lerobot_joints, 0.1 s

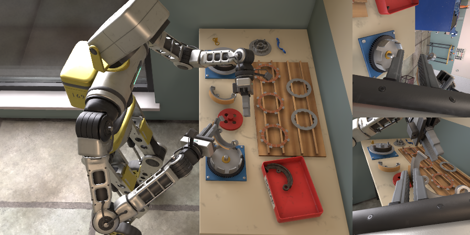R joints 12 40 -30 126 -96 39 -60, 377 -18 203, 30 93 -19, 91 -22 36, 9. L joints 27 22 -12 103 -104 81 30, 485 83 189, 25 -84 -49, -13 -53 84, 27. Torso joints 454. Base. Camera 483 -820 1435, -16 54 -82, 97 25 -2
{"right_j1.pos": 12.0, "right_j2.pos": 40.0, "right_j3.pos": -30.4, "right_j4.pos": 126.2, "right_j5.pos": -96.0, "right_j6.pos": 39.1, "right_j7.pos": -60.4, "right_grip.pos": 8, "left_j1.pos": 26.8, "left_j2.pos": 21.7, "left_j3.pos": -12.0, "left_j4.pos": 102.9, "left_j5.pos": -104.2, "left_j6.pos": 81.1, "left_j7.pos": 30.2, "left_grip.pos": 24, "t1.pos": 454.4, "forward.pos": 0.0, "left.pos": 0.0, "turn_left.pos": 0.0}

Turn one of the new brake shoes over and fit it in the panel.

{"right_j1.pos": 9.8, "right_j2.pos": 36.2, "right_j3.pos": -30.8, "right_j4.pos": 125.5, "right_j5.pos": -88.0, "right_j6.pos": 36.8, "right_j7.pos": -74.8, "right_grip.pos": 0, "left_j1.pos": 21.3, "left_j2.pos": 22.7, "left_j3.pos": -6.0, "left_j4.pos": 107.3, "left_j5.pos": -97.0, "left_j6.pos": 82.4, "left_j7.pos": 34.7, "left_grip.pos": 24, "t1.pos": 455.0, "forward.pos": 0.0, "left.pos": 0.0, "turn_left.pos": 0.0}
